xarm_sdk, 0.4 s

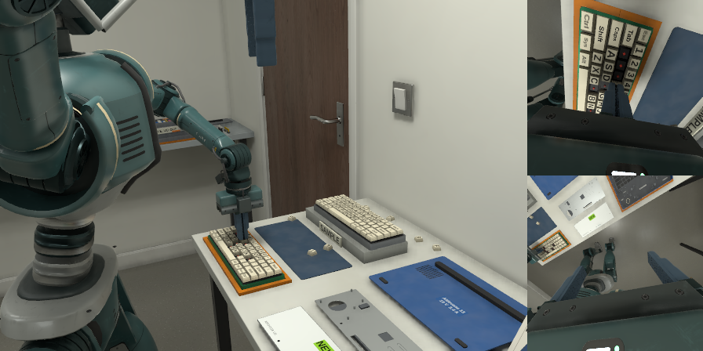R 330 -254 552, 0 0 -100, 0 -100 0, 110. L 305 327 46, 0 0 -100, 96 27 0, 3. Base. Camera 276 -852 599, 8 94 -32, 99 -10 -6
right.set_servo_cartesian([329.8, -253.9, 551.6, -180.0, 0.0, 0.0])
right.set_gripper_position(850)
left.set_servo_cartesian([305.4, 327.1, 45.9, 179.8, 0.0, 105.7])
left.set_gripper_position(23)
base.move(0.0, 0.0, 0.0)

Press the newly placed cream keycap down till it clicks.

right.set_servo_cartesian([329.8, -253.9, 551.3, -180.0, 0.0, 0.0])
left.set_servo_cartesian([305.7, 326.8, 39.0, 179.8, 0.0, 105.7])
left.set_gripper_position(50)
base.move(0.1, 0.0, 0.0)
